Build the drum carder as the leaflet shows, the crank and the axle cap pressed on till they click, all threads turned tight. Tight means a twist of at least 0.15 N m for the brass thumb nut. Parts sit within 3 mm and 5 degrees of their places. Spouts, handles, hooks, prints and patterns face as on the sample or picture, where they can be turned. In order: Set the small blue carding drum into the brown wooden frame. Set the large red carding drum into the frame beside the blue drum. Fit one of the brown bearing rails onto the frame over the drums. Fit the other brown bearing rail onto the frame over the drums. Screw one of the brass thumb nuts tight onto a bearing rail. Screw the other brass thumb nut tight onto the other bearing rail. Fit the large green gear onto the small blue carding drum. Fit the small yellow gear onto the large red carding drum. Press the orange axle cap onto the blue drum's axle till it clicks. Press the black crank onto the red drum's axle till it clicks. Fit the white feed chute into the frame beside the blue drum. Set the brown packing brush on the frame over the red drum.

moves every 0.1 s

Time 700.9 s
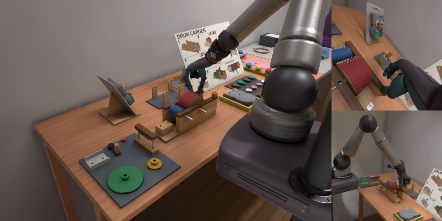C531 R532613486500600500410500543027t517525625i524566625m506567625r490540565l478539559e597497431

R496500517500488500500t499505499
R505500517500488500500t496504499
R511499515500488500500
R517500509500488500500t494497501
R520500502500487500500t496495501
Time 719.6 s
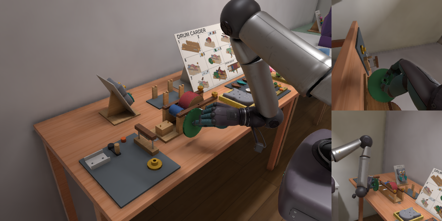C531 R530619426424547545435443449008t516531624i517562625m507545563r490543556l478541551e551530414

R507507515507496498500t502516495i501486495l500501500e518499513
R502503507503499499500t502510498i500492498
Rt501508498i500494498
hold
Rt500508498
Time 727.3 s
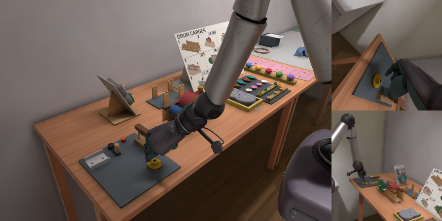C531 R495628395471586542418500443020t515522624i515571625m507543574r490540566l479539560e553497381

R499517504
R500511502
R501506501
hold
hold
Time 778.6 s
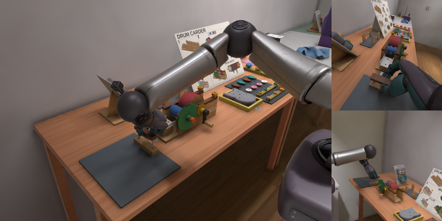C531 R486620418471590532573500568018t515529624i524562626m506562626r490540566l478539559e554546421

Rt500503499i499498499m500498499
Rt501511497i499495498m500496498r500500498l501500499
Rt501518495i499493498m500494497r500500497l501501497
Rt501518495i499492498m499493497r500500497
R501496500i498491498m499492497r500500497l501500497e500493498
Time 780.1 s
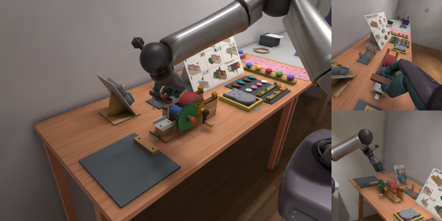C531 R501593434469589533574501568016t515530624i523560625m506561625r490541557l478542551e577517420

R551471554r499501499e563481500
R551477554500500499500e560485498
R552485556e556491497
R547502549500500498500e545500501
R536523538499500498500
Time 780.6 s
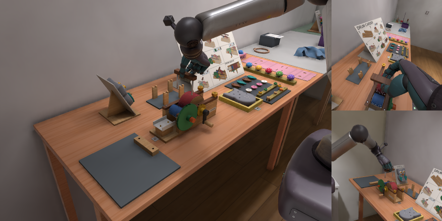C531 R523585457470589533574500568016t515530624i523560625m506561625r489542556l478542551e602511419

R523536523
R511536512
R505525504
R502513500
hold
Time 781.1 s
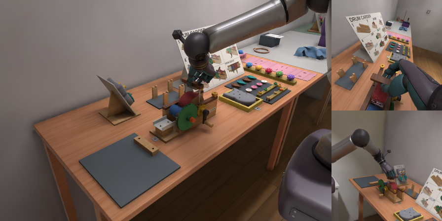C531 R528597464471590532573500568016t515530624i523560625m506561625r489542556l478542551e605517423

hold
R500499499
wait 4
R500499498
hold
hold
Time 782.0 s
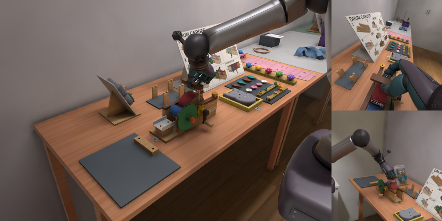C531 R528597464471590532574500568016t515530624i523560625m506561625r489542556l478542551e605517423

R501504499500501501500
R501510499
R501514500499501501500
R502514500
R502510500499500501500
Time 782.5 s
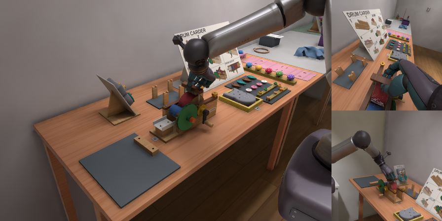C531 R528602464470590532574501567016t515530624i523560625m506561625r489542556l478542551e604519424

hold
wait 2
Rt501513496i499494498m500494497
R501501499t500504499i500498499m500498499
Rt500499500i500501500m500501500
R501499499t500497500i500503500m500503500
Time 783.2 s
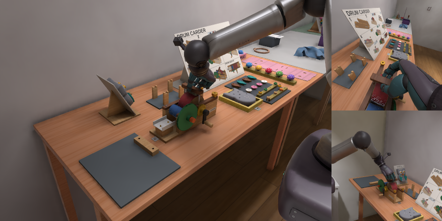C531 R528603464470590531574502567018t515529624i524561625m506562625r489542556l478542551e604519425

R501492499t500495500i500505500m500505500
R502483497t500492500i500509500m500509500r500500503l501498502e505494496
R508470491t500496500i500507500m500507500r500499504l500499503e513485489
R516461483t500499500r500498507l501498506e521476482
R522456476e526470475
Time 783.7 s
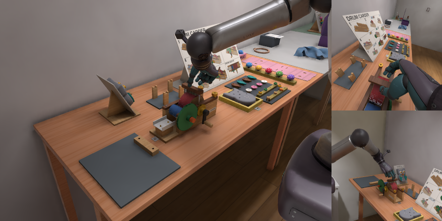C531 R531595462470590531574502567034t515522624i524570625m506571625r490541561l478540555e608515422

R524456473r500499505l500500503e528469472
R521464477m500499500r500500502l500500502e523476475
R516473483r500500502
R509485490
Rl501500501
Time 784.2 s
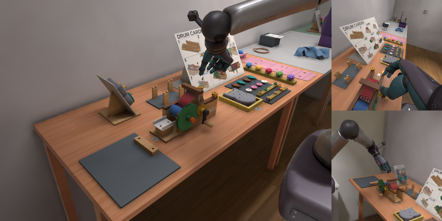C531 R539581453470590531574502567033t515523624i524571625m506570625r490540566l478539559e617505412

hold
hold
hold
hold
hold
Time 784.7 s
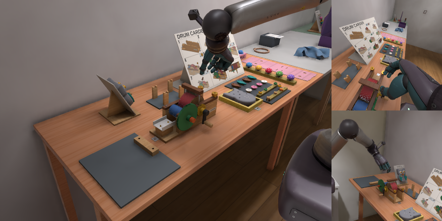C531 R539580453470590531574502567033t515523624i524571625m506570625r490540566l479539559e618505412

hold
hold
hold
hold
hold
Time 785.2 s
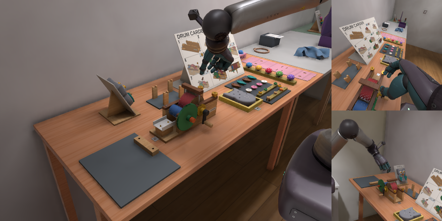C531 R539580453470590531574502567033t515523624i524571625m506570625r490540566l479539559e618505412

done
